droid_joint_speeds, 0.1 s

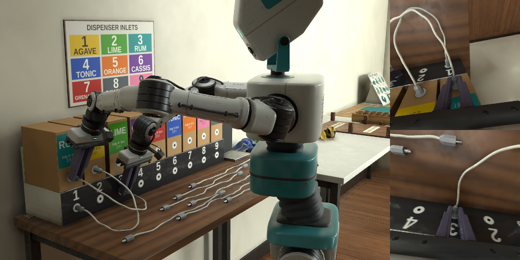R joints 93 0 -111 69 -103 72 -86, 584 -3 903, 37 -14 -92, 34 94 -1, 16. L joints 106 32 -113 77 -88 59 -156, 656 198 1008, 41 -7 -91, 34 94 9, 16. Torso joints 397. Base. Camera -104 1463 1451, 28 -94 -21, -96 -28 -1

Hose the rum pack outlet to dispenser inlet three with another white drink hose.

[0.01, 0.00, 0.00, 0.02, 0.00, 0.01, 0.02, 1.00, -0.03, -0.05, 0.03, -0.13, 0.04, 0.01, -0.09, 1.00, 0.000, 0.000, 0.000, 0.00]
